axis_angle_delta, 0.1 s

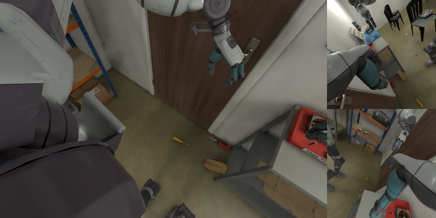R 502 -267 1097, -4 3 -100, 8 100 3, 119, tips 21 -36 139, 30 151 139, 6 151 141. L 574 154 1058, 0 -4 -100, 0 100 -4, 58, tips 21 -19 153, 30 -97 154, 6 -97 155. Base. Head 43 60. Camera 113 46 1502, 36 34 -87, 68 -73 0

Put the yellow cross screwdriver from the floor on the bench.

right position: 0.0 0.0 0.0; thumb: 0.0 0.0 0.0; index: 0.0 0.0 0.0; middle: 0.0 0.0 0.0
left position: 0.0 0.0 0.0; gripper: 5.8; thumb: 0.0 0.0 0.0; index: 0.0 0.0 0.0; middle: 0.0 0.0 0.0
base: 0.1 1.6 -0.2
